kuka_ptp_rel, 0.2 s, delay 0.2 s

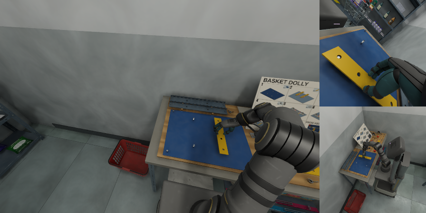R joints 24 27 -3 95 37 79 -128, 436 -80 937, 0 3 -100, 5 100 3, 26, tips 12 22 104, 20 59 105, 5 61 105. Torso joints 521. Base. Head 11 45. Camera 20 174 1496, 69 14 -71, 19 -98 0

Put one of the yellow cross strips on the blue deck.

PTP_REL {A1 0.02, A2 0.45, A3 0.03, A4 -0.29, A5 0.04, A6 -0.13, A7 -0.09}
GRIP(11.1)
